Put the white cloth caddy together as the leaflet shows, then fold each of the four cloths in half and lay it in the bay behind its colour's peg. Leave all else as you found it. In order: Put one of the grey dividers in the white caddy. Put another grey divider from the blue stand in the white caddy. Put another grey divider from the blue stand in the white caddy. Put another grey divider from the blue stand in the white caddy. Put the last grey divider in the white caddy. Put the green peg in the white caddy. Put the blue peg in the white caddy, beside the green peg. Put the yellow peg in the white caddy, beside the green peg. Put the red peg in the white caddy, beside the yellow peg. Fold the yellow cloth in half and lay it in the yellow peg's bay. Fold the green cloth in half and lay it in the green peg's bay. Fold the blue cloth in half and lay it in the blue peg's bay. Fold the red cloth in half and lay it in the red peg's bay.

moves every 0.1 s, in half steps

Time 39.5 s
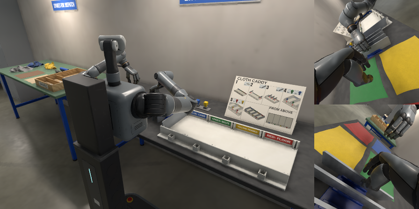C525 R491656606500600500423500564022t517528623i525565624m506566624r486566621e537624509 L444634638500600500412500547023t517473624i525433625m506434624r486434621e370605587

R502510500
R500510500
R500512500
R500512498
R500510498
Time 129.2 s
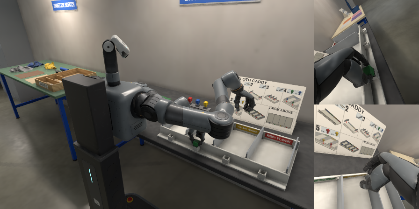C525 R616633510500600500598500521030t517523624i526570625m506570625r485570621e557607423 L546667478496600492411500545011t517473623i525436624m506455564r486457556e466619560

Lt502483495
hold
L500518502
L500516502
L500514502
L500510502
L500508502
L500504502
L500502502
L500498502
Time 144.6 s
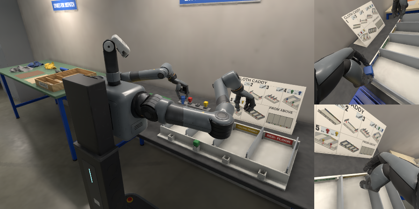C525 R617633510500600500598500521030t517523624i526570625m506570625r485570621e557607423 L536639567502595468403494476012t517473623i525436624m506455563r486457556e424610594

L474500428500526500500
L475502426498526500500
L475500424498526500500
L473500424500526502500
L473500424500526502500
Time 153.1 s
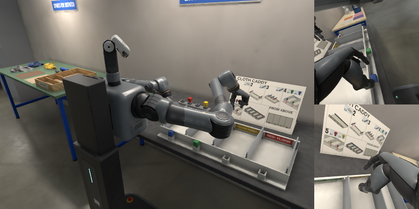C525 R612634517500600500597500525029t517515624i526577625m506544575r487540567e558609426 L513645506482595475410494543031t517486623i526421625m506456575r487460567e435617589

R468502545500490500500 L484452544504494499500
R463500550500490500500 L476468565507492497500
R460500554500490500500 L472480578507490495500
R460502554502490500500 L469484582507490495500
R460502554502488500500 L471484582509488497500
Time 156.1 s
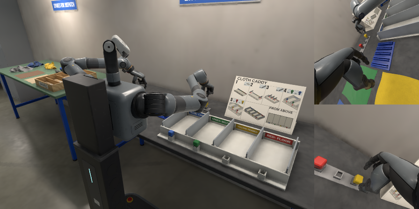C525 R587655604500600499576500564029t517515624i526577625m506544575r487540567e548618500 L462631605500600500401500488031t517486623i526421625m506456575r487460567e355578572

R503532505
R503526505
R502516502e500498500
R500506500
L498500500
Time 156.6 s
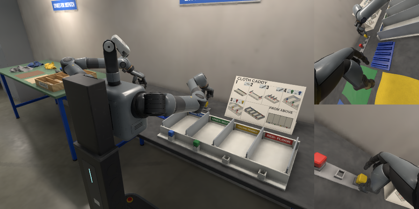C525 R588660605500600500577500564029t517515624i526577625m506544575r487540567e547619500 L462631605500600500401500488031t517486623i526421625m506456575r487460567e355578572

hold
hold
R502502498
R503504496
R505506497
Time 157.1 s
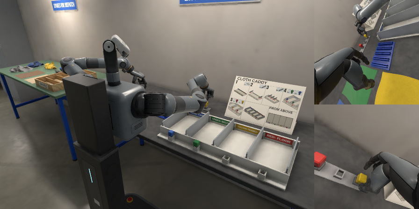C525 R588661604500600500577500564029t517515624i526577625m506544575r487540567e548619500 L462631605500600500401500488031t517486623i526421625m506456575r487460567e355577571

R507506497
R505508497
R505510497
R503510496
R502510498
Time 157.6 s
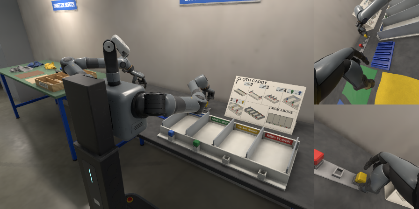C525 R590663604500600500577500564029t517515624i526577625m506544575r487540567e548620500 L462631605500600500401500488031t517486623i526421625m506456575r487460567e355577571

R500510498
R500510500
R500512500
R500510500
R498508500
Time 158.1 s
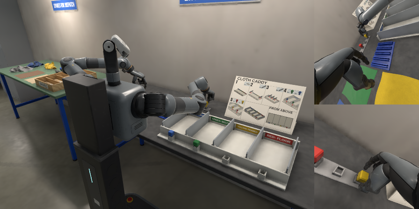C525 R590666603500600500577500564029t517515624i526577625m506544575r487540567e547621500 L462631605500600500401500488031t517486623i526421625m506456575r487460567e355577571

R498506500
hold
hold
Rt500501500i500499500
Rt500505500i500495500
hold
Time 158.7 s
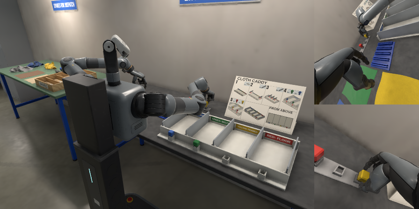C525 R590667603500600500577500564025t517518624i526574625m506544575r487540567e547622500 L462631605500600500401500488031t517486623i526421625m506456575r487460567e355577571

Rt500505500i500494500
Rt500504500i500494500
Rt500504500i500494500
Rt500504500i500494500
Rt500504500i500494500
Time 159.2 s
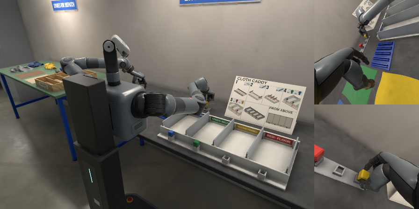C525 R590667603500600500577500564015t517523624i525566625m506544575r487540567e547622500 L462631605500600500401500488031t517486623i526421625m506456575r487460567e355577571

Rt500505500i500494500
Rt500505499i500495498r500500499
Rt501511497i499489496m500500497r500500497
Rt502518495i499483493
Rt503518495i499483494m500500497r500500497
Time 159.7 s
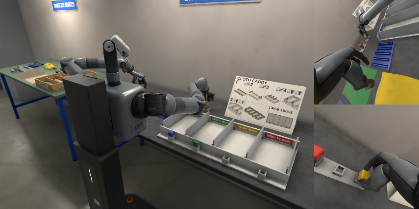C525 R590667603500600500577500564012t516525623i525563625m506544572r487540565e547622500 L462631605500600500401500488031t517486623i526421625m506456575r487460567e355577571

Rt503519495i498482493m500500497r500500497
Rm500500497r500500497
Rm500500497r500500497
Rm500500497r500500497
hold
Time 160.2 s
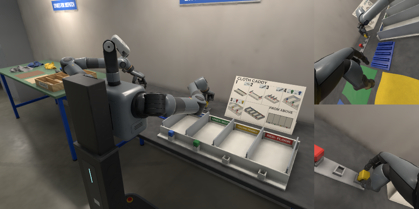C525 R590667603500600500577500564011t515526623i525563625m506544568r487540560e547622500 L462631605500600500401500488031t517486623i526421625m506456575r487460567e355577571

Rt505518495m500500497r500501497
hold
Rm500500497
Rm500501498r500501499
hold
hold
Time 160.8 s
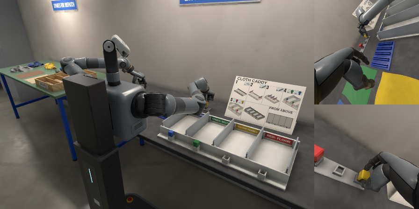C525 R590667603500600500577500564012t516526623i525563625m506545564r487542557e547622500 L462631605500600500401500488031t517486623i526421625m506456575r487460567e355577571

R500486500
R500474500
R500462500
R500456498
R502448498
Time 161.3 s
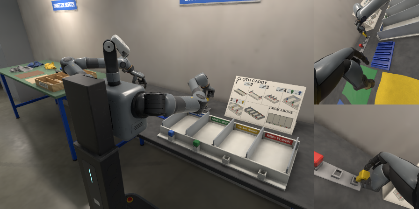C525 R590658603500600500577500564012t516526623i525563625m506545564r487542557e548619499 L462631605500600500401500488031t517486623i526421625m506456575r487460567e355577571

R501442496500498500500
R497444483500494500500
R496452467500490500500
R495466446500486500500
R494478430500480502500e541504420
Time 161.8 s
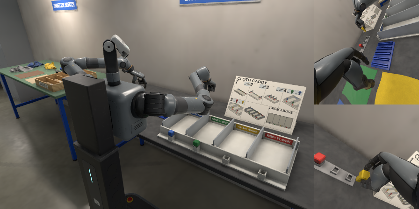C525 R589646595501600500570499571012t516526623i525563625m506545564r487542557e554617491 L462631605500600500401500488031t517486623i526421625m506456575r487460567e355578571

R492488421500476502500
R490488419500476502500
R490490419498476502500
R492488421498476502500
R490490421500474502500
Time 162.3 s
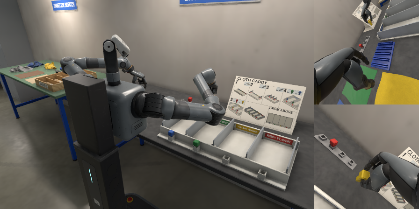C525 R586642573501600501552499585012t516526623i525563625m506545564r487542557e562618467 L462631605500600500401500488031t517486623i526421625m506456575r487460567e355577571

R490490419500474502500
R492490417498476502500t505519495r500501500
R492488419498476502500
R492490419500476502500e495470414
R492490419500476502500
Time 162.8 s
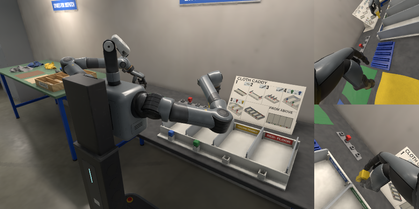C525 R584639551501600501531499595012t517526623i525563625m506545564r486543557e563613443 L462631605500600500401500488031t517486623i526421625m506456575r487460567e355577571

R492492419498476502500
R494496418498476502500
R496500418500476502500
R498502418499476504500
R501502417499476504500
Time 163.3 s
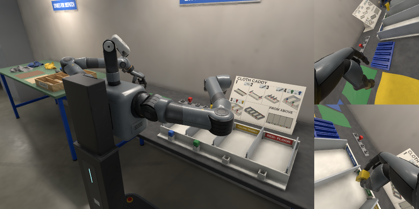C525 R582638528500600500509500600012t517526623i525563625m506545564r486543557e556602421 L462631605500600500401500488031t517486623i526421625m506456575r487460567e355577571

R501500417500476502500
R498500418498476500500
R498500418498476500500
R500502419500476502500
R501502417500476502500
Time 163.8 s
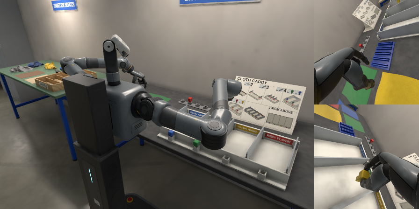C525 R581639507500600501485499599012t517526623i525563625m506545564r486543557e546606407 L462631605500600500401500488031t517486623i526421625m506456575r487460567e355577571

R501500417498478502500
R501500417498478502500
R501502417498476502500
R501502417498476502500
R501502417498476502500
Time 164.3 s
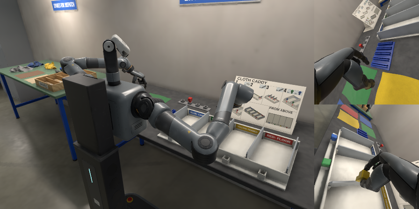C525 R581639484500600501463499593012t517526623i525563625m506545564r486543557e537618400 L462631605500600500401500488031t517486623i526421625m506456575r487460567e355577571

R499502416498476502500
R498502418498476502500
R498502418498476502500e477504482
R498504418500478502500e476484475
R500506419500478502500e475466471
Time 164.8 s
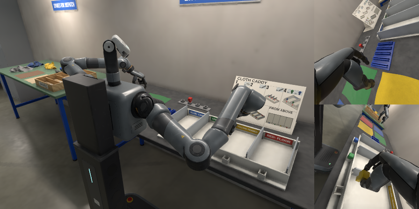C525 R580639462500600501443499582012t517526623i525563625m506545564r486543557e530620394 L462631605500600500401500488031t517486623i526421625m506456575r487460567e355578571

R501512429498480502500e476466473
R498524443498484502500e478472478
R500538465500490500500e483476483
R501546484500494500500e488488490
R499548494e492504497
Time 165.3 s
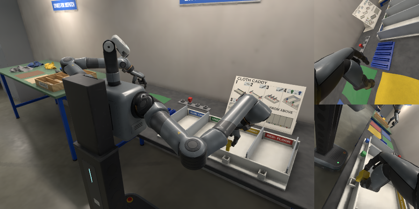C525 R580649451500600500434500575012t517526623i525563625m506545564r486543557e525613389 L462631605500600500401500488031t517486623i526421625m506456575r487460567e355578571

R500546498e494508499
R500538500
R500528500
R498514500
hold
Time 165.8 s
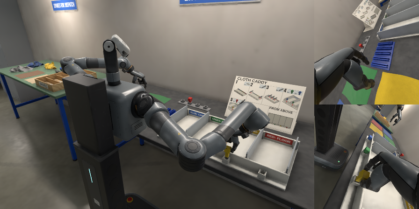C525 R580656451500600500435500576012t517526623i525563625m506545564r486543557e524615389 L462631605500600500401500488031t517486623i526421625m506456575r487460567e355577571

R500500500
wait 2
R500500502500502500500
R500502502
R500504502502502500500
R499504504502504500500
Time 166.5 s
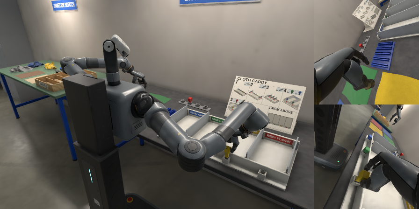C525 R580657451500600501436499576012t517526623i525563625m506545564r486543557e524616389 L462631605500600500401500488031t517486623i526421625m506456575r487460567e355577571

R499502504502504500500
R500504502502504500500
R500506502
R500508502
R500510502
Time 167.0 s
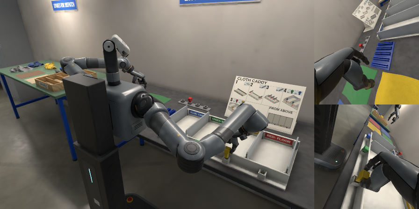C525 R580659452500600502438498578012t517526623i525563625m506545564r486543557e523616389 L462631605500600500401500488031t517486623i526421625m506456575r487460567e355577571

R500512500
R500512500
R500510500
R500510498
R500512500
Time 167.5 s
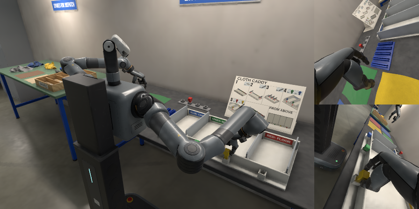C525 R580662452500600502438498578012t517526623i525563625m506545564r486543557e523617389 L462631605500600500401500488031t517486623i526421625m506456575r487460567e355577571

R500512500
R500510500
R500510500
R500510500
R500510500
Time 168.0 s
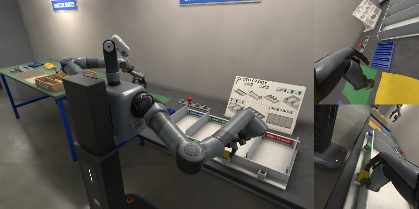C525 R580665452499600502438498578012t517526623i525563625m506545564r486543557e523618389 L462631605500600500401500488031t517486623i526421625m506456575r487460567e355577571

R498510500
R498510500e498496498
R500510500
R500500500
hold
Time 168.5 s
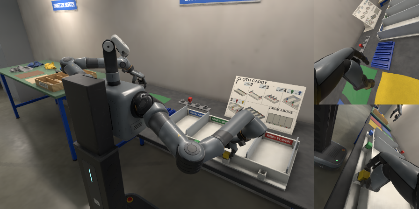C525 R580666452500600502438499578012t517525623i525563625m506545564r486543557e523618389 L462631605500600500401500488031t517486623i526421625m506456575r487460567e355577571

hold
hold
hold
hold
Rt505518495i498483494
Rt502509498i499492498
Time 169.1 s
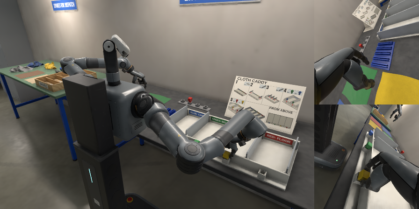C525 R580666452500600502438499578012t517525623i525563625m506545564r486543557e523618389 L462631605500600500401500488031t517486623i526421625m506456575r487460567e355577571

Rt499500500i500499500
Rt500499500i500501500
Rt500498500i500501500
Ri500502500
Rt500497500i500503500
Rt500492500i501510500m500499505r500498504
Ri501510500m500498507r500498506
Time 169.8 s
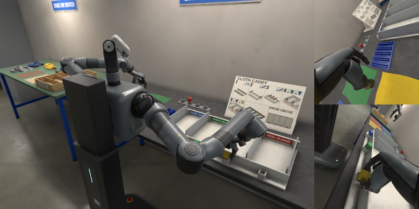C525 R580666452500600502438498578023t516518624i526572625m506544566r487542559e523618389 L462631605500600500401500488031t517486623i526421625m506456575r487460567e355577571

Rm500499507r500498507
Ri500503500m500500506r500499505
Rr500500504
Rm500501503r500500502
Rt501500500
Rm500500501r500500501
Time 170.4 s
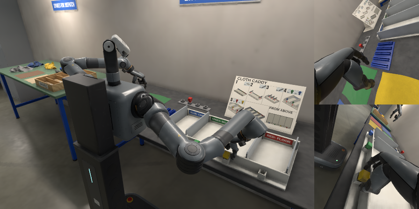C525 R580666452500600502438498578029t516515623i526577625m506544575r487540566e523618389 L462631605500600500401500488031t517486623i526421625m506456575r487460567e355577571

Re497514504
Re495532507
Re494540511
R500492500e496532509
R500478500
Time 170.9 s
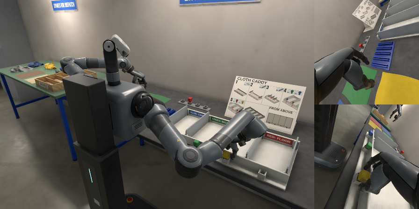C525 R580665452500600502438498578029t517515623i526577625m506544575r487540567e522625391 L462631605500600500401500488031t517486623i526421625m506456575r487460567e355577571

R500462500
R500446500
R500432502e511498506
R502422502500502500500
R499428514500504500500
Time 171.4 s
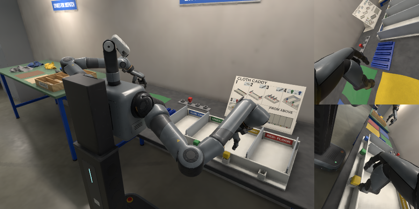C525 R580649452500600502438498579029t517515623i526577625m506544575r487540567e524624392 L462631605500600500401500488031t517486623i526421625m506456575r487460567e355577571

R498446536500510502500
R495468560500516502500
R496486581500520500500
R494496590500522500500e524486512
R493500594500524502500e526480513
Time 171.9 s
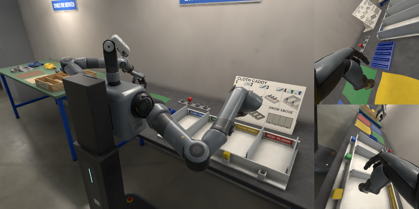C525 R579641470499600501451499587029t517515623i526577625m506544575r487541567e530620395 L462631605500600500401500488031t517486623i526421625m506456575r487460567e355577571

R491500594500524500500e528480515
R491500594500524500500e529482517
R493502594502524500500e533472520
R493502594502524500500e535464522
R493500594502524500500e537462529
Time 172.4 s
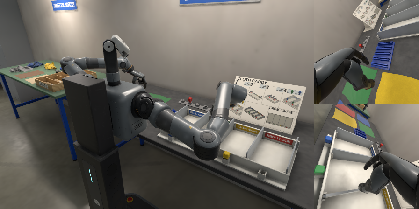C525 R577641496498600500472500596029t517515623i526577625m506544575r487541567e540612401 L462631605500600501401500488031t517486623i526421625m506456575r487460567e355577571

R493500594502524500500e537454531
R491502594502524500500
R491502596500524500500
R492502590500522500500
R495502572502520500500e526456545
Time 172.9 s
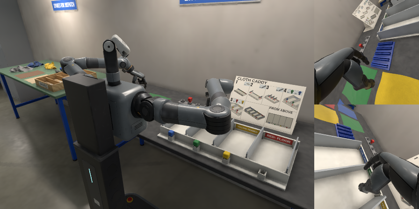C525 R575641521497600499494501600029t517515623i526577625m506544575r487541567e551592413 L462631605500600501401500488031t517486623i526421625m506456575r487460567e355577571

R499500563504518499500e527522539
R496500566502518498500e534558549
R494502580502520500500
R491502594502522500500
R489504598500524498500
